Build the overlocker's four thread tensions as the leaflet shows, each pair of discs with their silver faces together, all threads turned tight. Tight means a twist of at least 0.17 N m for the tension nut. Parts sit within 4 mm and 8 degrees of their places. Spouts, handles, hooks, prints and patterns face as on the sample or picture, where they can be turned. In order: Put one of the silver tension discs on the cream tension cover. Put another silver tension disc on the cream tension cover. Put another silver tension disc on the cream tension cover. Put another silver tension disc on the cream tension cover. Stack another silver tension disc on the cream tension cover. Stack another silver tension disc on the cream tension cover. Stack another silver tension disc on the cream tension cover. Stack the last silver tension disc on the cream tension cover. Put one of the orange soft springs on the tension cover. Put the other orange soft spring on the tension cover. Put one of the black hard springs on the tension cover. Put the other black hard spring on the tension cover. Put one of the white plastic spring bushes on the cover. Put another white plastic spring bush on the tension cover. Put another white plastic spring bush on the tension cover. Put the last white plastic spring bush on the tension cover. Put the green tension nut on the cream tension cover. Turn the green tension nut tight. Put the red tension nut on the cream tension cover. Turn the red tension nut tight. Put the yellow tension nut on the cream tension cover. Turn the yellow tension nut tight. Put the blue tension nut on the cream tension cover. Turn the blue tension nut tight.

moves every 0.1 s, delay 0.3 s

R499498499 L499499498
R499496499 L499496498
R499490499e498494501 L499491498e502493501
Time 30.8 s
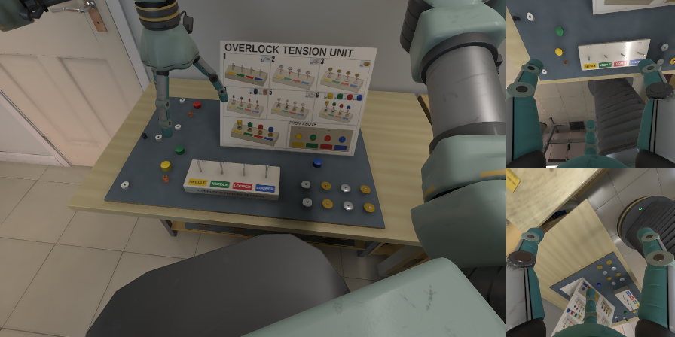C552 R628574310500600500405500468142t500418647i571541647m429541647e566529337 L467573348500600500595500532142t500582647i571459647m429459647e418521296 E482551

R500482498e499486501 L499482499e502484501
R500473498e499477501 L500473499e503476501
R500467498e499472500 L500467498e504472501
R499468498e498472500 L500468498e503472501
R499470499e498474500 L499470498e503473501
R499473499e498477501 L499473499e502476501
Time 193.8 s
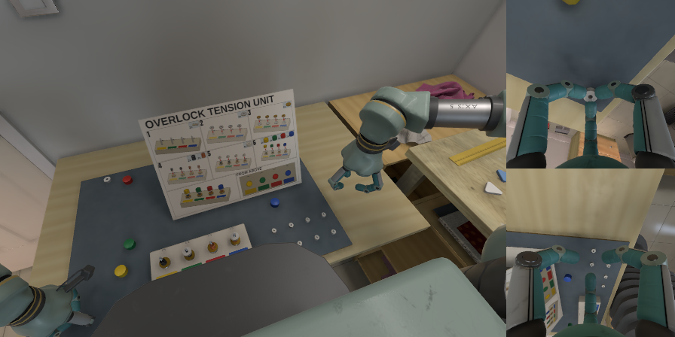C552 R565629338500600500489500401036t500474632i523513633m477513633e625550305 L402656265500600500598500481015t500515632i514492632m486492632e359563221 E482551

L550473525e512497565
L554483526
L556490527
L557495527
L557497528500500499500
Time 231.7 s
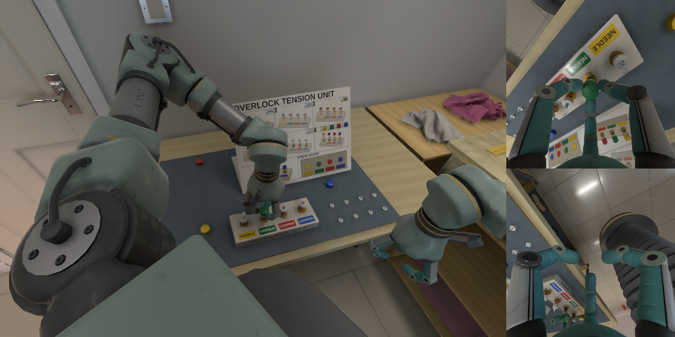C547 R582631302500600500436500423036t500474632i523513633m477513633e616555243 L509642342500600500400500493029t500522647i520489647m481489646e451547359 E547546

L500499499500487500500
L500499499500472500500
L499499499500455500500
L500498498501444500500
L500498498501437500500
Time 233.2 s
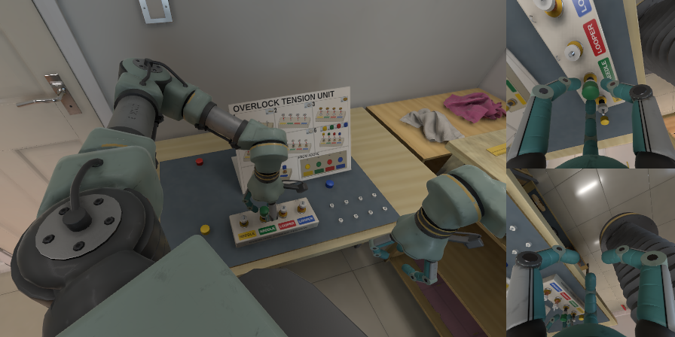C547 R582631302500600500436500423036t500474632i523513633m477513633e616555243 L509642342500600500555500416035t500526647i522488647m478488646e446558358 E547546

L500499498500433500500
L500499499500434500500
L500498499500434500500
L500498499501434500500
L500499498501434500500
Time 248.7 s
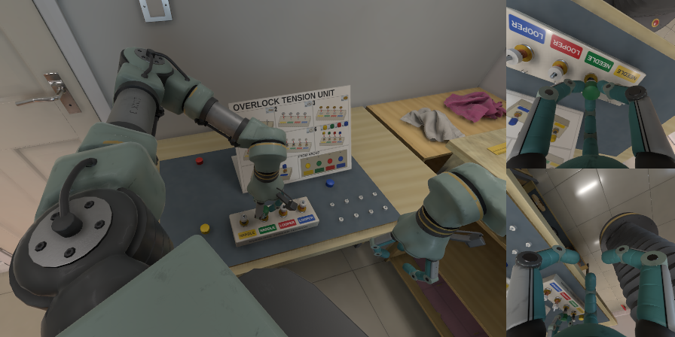C547 R582630302500600500436500423036t500474632i523513633m477513633e616555243 L509642342500600500465500406021t500519646i516491646m485491646e448553359 E547546

L500497498500472500500t500504500i504498500m495498500
L499498498500455501500m494498500
L500499499500443501500m497499501e498507500
L500499499500435500500
L500499499501433500500
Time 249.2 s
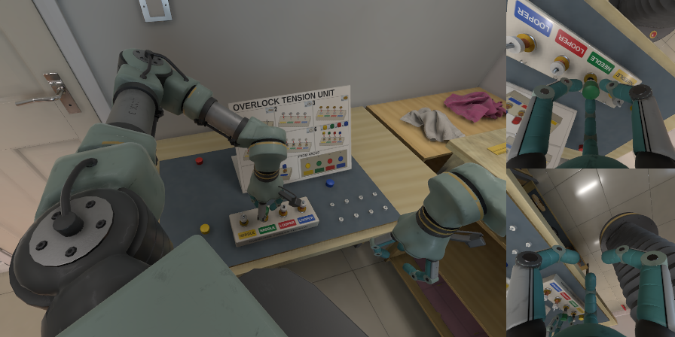C547 R582630302500600500436500423036t500474632i523513633m477513633e616555243 L509641342500600500486500401031t500525646i520488646m480488646e447553359 E547546

L500499498501433500500
L499499498500433500500
L500498498500433500500
L500498499500433500500e497508499
L500499499500433500500
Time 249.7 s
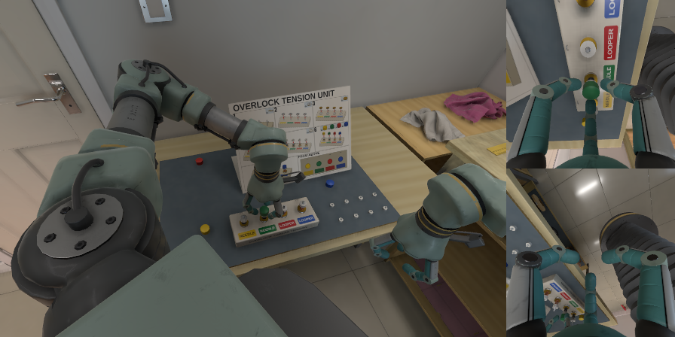C547 R582631302500600500436500423036t500474632i523513633m477513633e616555243 L509642342500600500574500433034t500525646i521488646m478487647e446558358 E547546

L500499499500433500500
L500499498500433500500
L500498498500433500500
L499498498500433500500
L500498499500433500500e500509498
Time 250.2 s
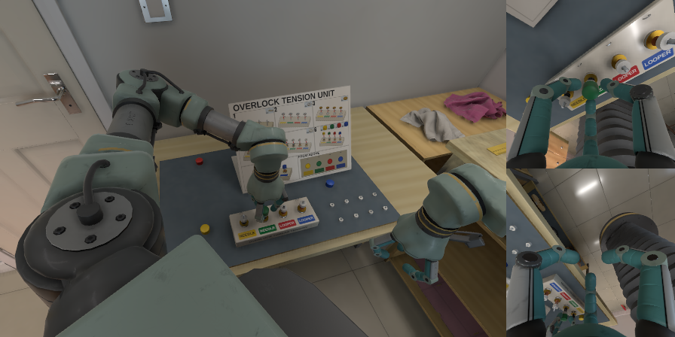C547 R582631302500600500436500423036t500474632i523513633m477513633e616555243 L509642342500600500596500529034t500525646i521488646m478487647e444562357 E547546

L500499499500433501500
L500499499500433501500
L500499498500433501500
L500499498501433500500e500510498
L500499499501433500500
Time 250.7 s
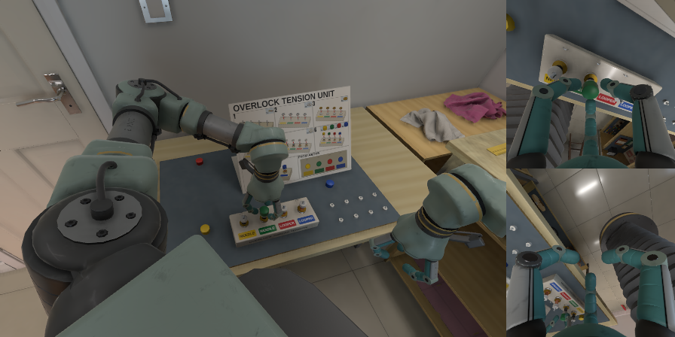C547 R582631302500600500436500423036t500474632i523513633m477513633e616555243 L509642342500600500525500597034t500526646i521488646m478487647e442567356 E547546

L500499499500433500500
L500498499500433500500
L500498498500435500500t500496500i497501500m505503499e500509498
L500498498500442500500i497502500
L500499499500453500500t500496500i496502500m505503499
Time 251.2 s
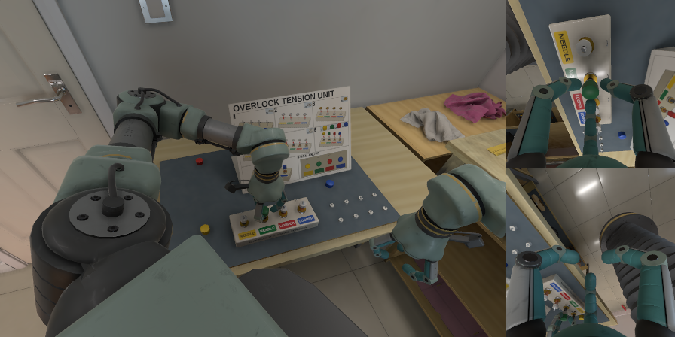C547 R582631302500600500436500423036t500474632i523513633m477513633e616555243 L509642342500600500430500572034t500526646i521488646m478487647e441571355 E547546

L500499499500471500500t500496500i497502500m504502500
Lt500496500i496502500m499500500
Lt500499500i500500501m500501500
L499500498500502500500t500491496i489506494m512507494
L500501499500514500500t500484491i480512487m521513487
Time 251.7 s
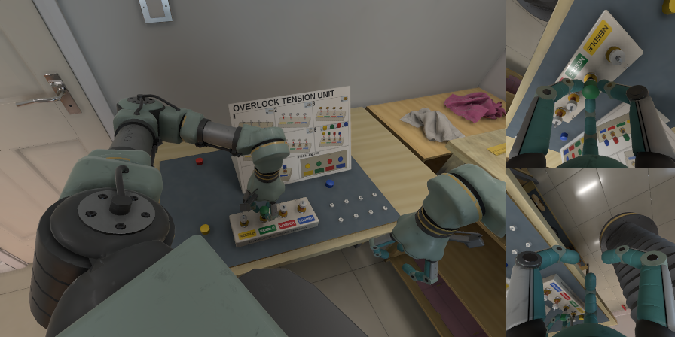C547 R582631302500600500436500423036t500474632i523513633m477513633e616555243 L510642342500600500400500507025t500521647i518490647m483489647e441575354 E547546

L500501499500529500500t500485493i481511489m519512489
L500500498500546500500t500484492i480512488m521513487
L499499498501558500500m520512488
L499500499500565500500
L499500499500567500500t500482491i479514486m523514486e505488504
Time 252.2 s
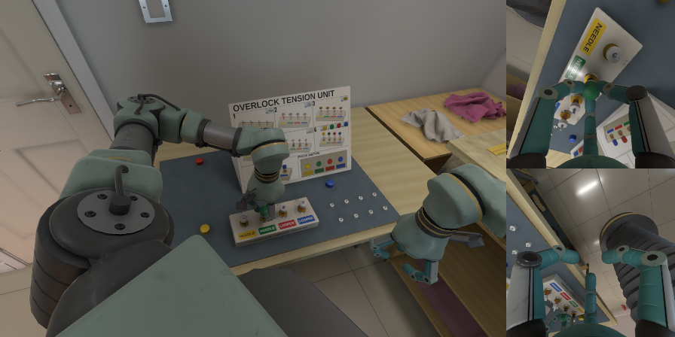C547 R582631302500600500436500423036t500474632i523513633m477513633e616555243 L510643342500600500404500527020t500519646i515490645m485490645e441575354 E547546

L499501499500568500500t500480489i476516483m525516483
L499501499500566500500t500477487i474517480m528517480
L500501499500559500500
L500501499500548500500i474517481
L500501499500530500500
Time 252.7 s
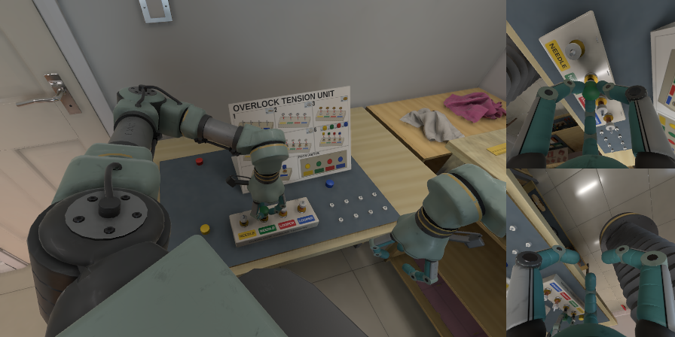C547 R582631303500600500436500423036t500474632i523513633m477513633e616555243 L509643342500600500470500595019t500518645i515490645m485490645e442570355 E547546

hold
hold
hold
hold
L500501499500514500500
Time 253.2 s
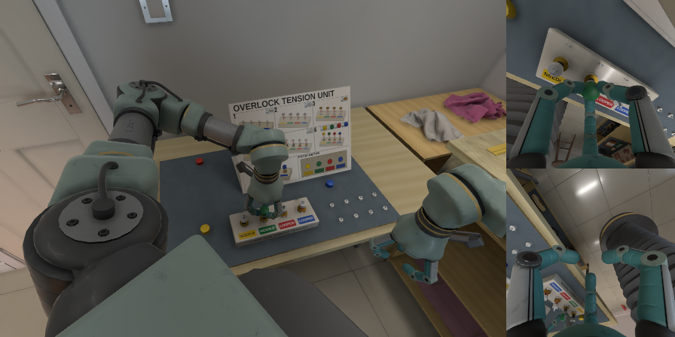C547 R582631303500600500436500423036t500474632i523513633m477513633e616555243 L510643342500600500524500597019t500518645i515490645m485490645e442568356 E547546

L500501499500529500500
L500501499500547500500
L500501499501558500500e506491503
L500501499501565500500
L500501499500567500500
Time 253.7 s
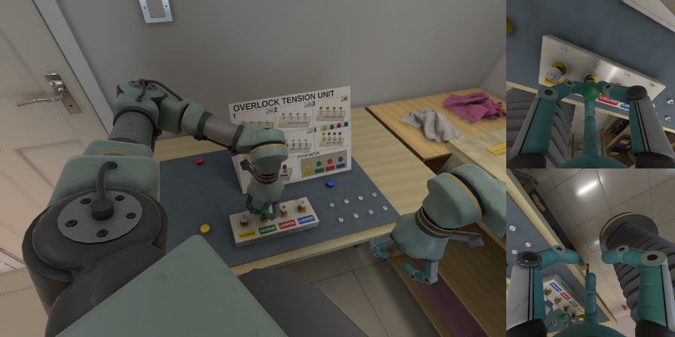C547 R582631303500600500436500423036t500474632i523513633m477513633e616555243 L510643342500600500551500586019t500518645i515490645m485490645e443567356 E547546

L500501499500568500500
L500501499500566500500
L500501499501559500500i475518481m526518480
L500501499501548500500
L501501499500530500500
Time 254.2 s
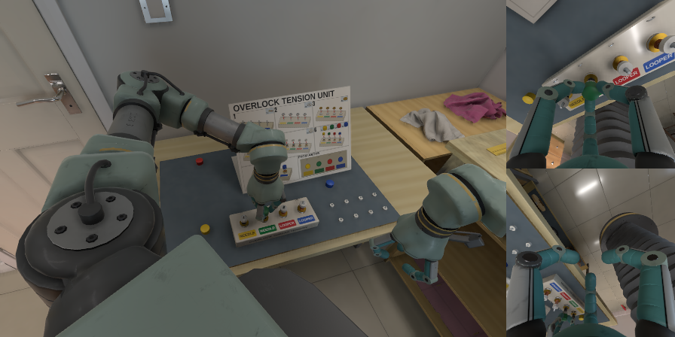C547 R582631303500600500436500423036t500474632i523513633m477513633e616555243 L509643342500600500600500503019t500518645i515490645m486490645e444562357 E547546

L501501499500515500500
hold
hold
hold
L501501499500518500500e505495502
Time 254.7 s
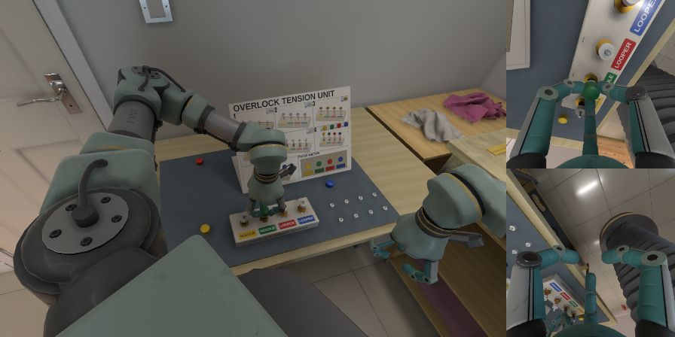C547 R582631303500600500436500423036t500474632i523513633m477513633e617555243 L509643342500600500591500459019t500518645i515491645m485491645e445561358 E547546

L501501499500537500500
L501501499500555500500
L501501499500562500500
L501501498500566500500
L500501498500567500500
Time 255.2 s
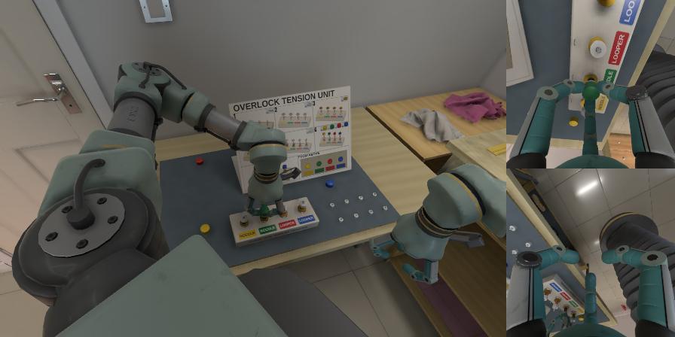C547 R582631303500600500436500423036t500474632i523513633m477513633e617555243 L509643342500600500571500429019t500518645i515491645m485491645e446558358 E547546

L500501498500564500500
L500501498500557500500e508489503
L500501498500538500500
hold
hold
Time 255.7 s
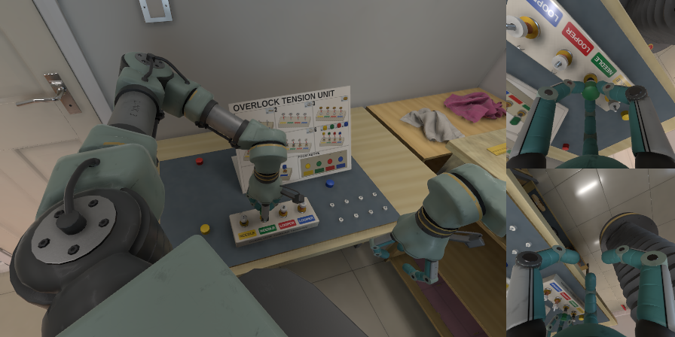C547 R582631302500600500436500423036t500474632i523513633m477513633e616555243 L509643342500600500490500401019t500518645i515491645m485491645e447555359 E547546

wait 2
L500498498t500488494i487510492m514510492
L500495498t500499500i499500500m501500500
L500495498t500501500i501499500m499499500
L500495498500498500500t500502500i502499500m498499500
L500497498500486499500t500502499m498499499
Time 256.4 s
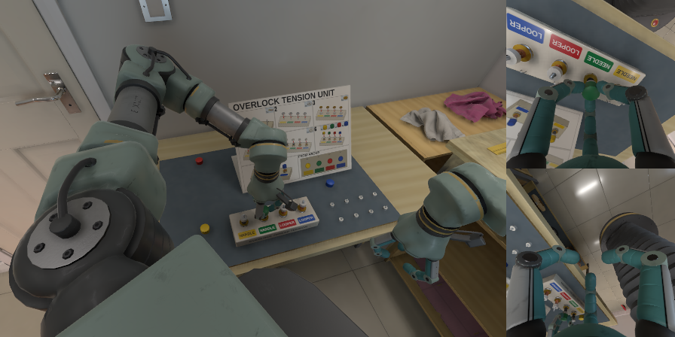C547 R582630302500600500436500423036t500474632i523513633m477513633e616555243 L509642342500600500466500406020t500519645i515490645m485490645e449552359 E547546

L500497498500472500500i501500499
L500498498501455500500
L500498499501443500500
L500499499500436500500
L500499499500433500500
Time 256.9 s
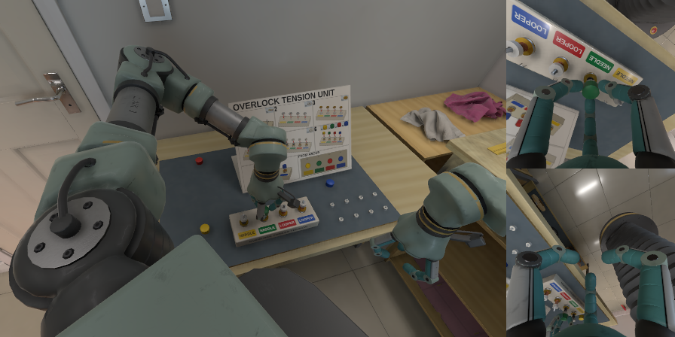C547 R582630302500600500436500423036t500474632i523513633m477513633e616555243 L509642342500600499480499402027t500522645i518489645m482488645e448552359 E547546

L500499499500433500500
L500499498500433500500e498508499
L500498498500433500500
L500498498501433500500t500501501i501499501m499500501
L500499499501433500500
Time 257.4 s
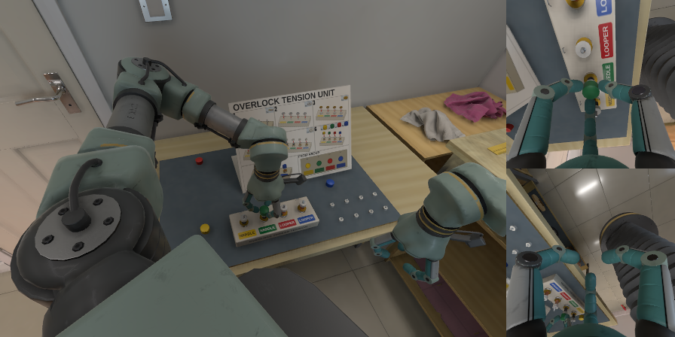C547 R582630302500600500436500423036t500474632i523513633m477513633e616555243 L509642342500600500574500433027t500522645i518489645m482488645e445558358 E547546

L499499499500433500500
L499499499500433500500t500501500i502499500m498500500
L500499499500433500500t500502501i502499501m498499501
L500499498500433500500e499507499
L500498498500433500500m498499501
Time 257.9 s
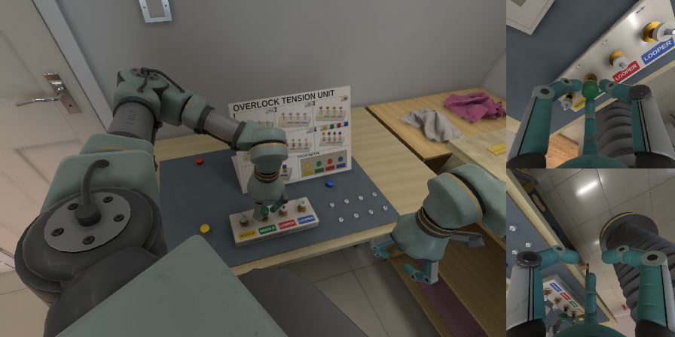C547 R582631302500600500436500423036t500474632i523513633m477513633e616555243 L509642342500600500598500519029t500523646i519488646m481488646e444562357 E547546

L500498498500433500500t500501500i501500500
L500498499500433500500m499500500
L500499499500433500500
L500499499500433501500
L500499498500433501500
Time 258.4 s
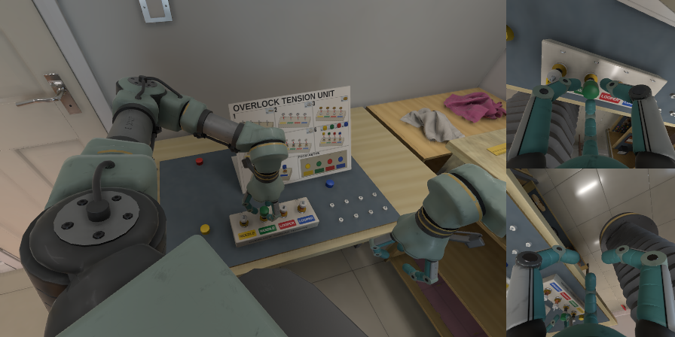C547 R582631302500600500436500423036t500474632i523513633m477513633e616555243 L509642342500600500535500594034t500525647i521487647m478487647e442566356 E547546

L500499498500433500500
L500499498500433500500e499509498
L500498499500435500500t500495500i497502500m503502500
L500498499500442500500i496502500m504502500
L500498499500453500500t500495500i496502500m504502500
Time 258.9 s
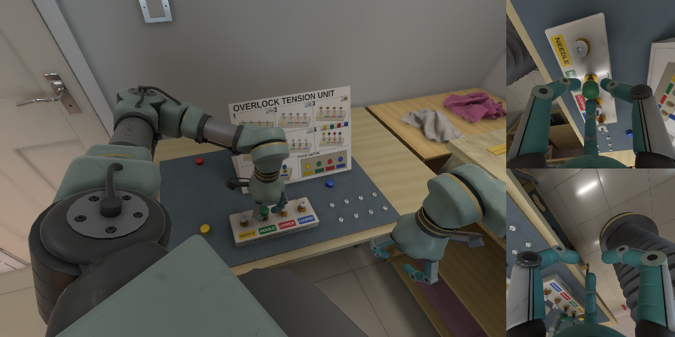C547 R582631302500600500436500423036t500474632i523513633m477513633e616555243 L509642342500600500438500579035t500526647i522487646m478487647e442571355 E547546

L500499499500471500500t500495500i496502500m504502500
L500499499500486500500t500499500i496503500m504503500
L500500498i500501500m504503500
L500500498501503500500t500494497i494504497m506503497
L500501498501519500500t500483493i482510490m517510490
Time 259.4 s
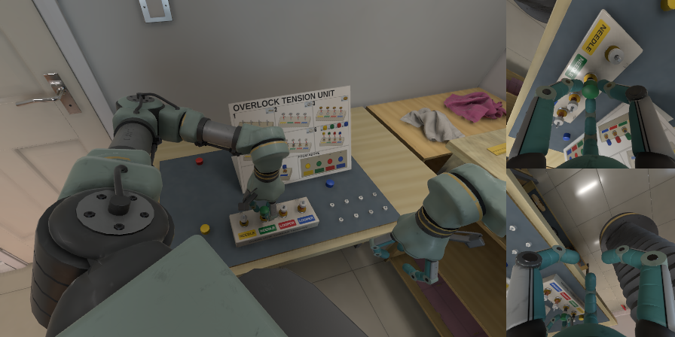C547 R582631302500600500436500423036t500474632i523513633m477513633e616555243 L509642342500600499400500509026t500520647i518489647m482489647e441574354 E547546

L500501498500538500500t500475487i472516481m527515481
L500501498500554500500t500480490i477513485m523512485
L500501498500562500500t500480489i477514484m524512484
L500501498500563500500t500478488i474516482m527513482e505489504
L500501498500557500500t500476486i472518479m529515479
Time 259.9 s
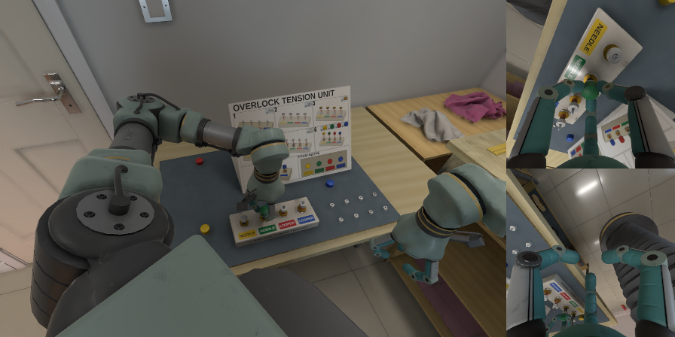C547 R582631302500600500436500423036t500474632i523513633m477513633e617555243 L509643342500600500405500533020t500517646i516490646m484492646e441573354 E547546

L500501498500539500500
Lm529514480
hold
hold
hold
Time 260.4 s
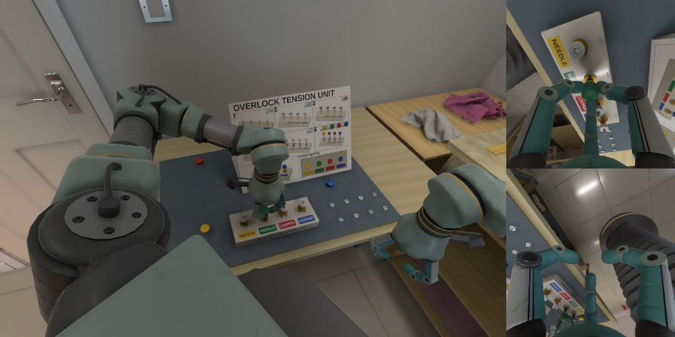C547 R582631302500600500436500423036t500474632i523513633m477513633e616555243 L510643342500600500454500589019t500517646i515490645m484492645e442570355 E547546

L500501498500515500500
L500501498500530500500i473519480m530513480
L500501498500548500500
L500501498500559500500
L499501498500566501500
